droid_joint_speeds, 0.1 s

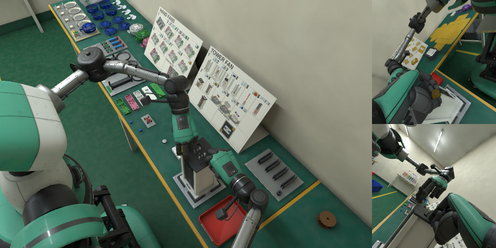R joints 73 64 -73 91 164 -64 -91, 481 -142 242, 0 72 -70, 0 70 72, 0, tips 21 44 80, 18 45 123, 6 43 75, -10 40 66, -22 39 59. L joints 103 24 -88 88 123 -70 -51, 435 -59 251, 1 0 -100, 38 93 1, 20, tips 17 -30 125, 25 -62 126, 7 -66 125, -10 -42 56, -22 -42 51. Torso joints 248. Base. Camera 214 -474 985, 31 53 -79, 84 -55 -4

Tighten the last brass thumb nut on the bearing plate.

[0.01, 0.02, 0.01, 0.02, 0.00, 0.00, 0.01, 1.00, 0.000, 0.000, 0.000, 0.000, 0.000, 0.000, 0.000, 0.000, 0.000, 0.000, 0.000, 0.000, 0.000, 0.000, 0.000, 0.61, 0.43, -0.62, 0.91, -0.63, 1.21, 2.12, 0.77, -0.007, 0.009, 0.000, 0.001, -0.017, -0.009, 0.000, 0.000, 0.000, 0.000, 0.000, 0.000, 0.000, 0.000, 0.000, -0.005, 0.000, 0.000, 0.00]
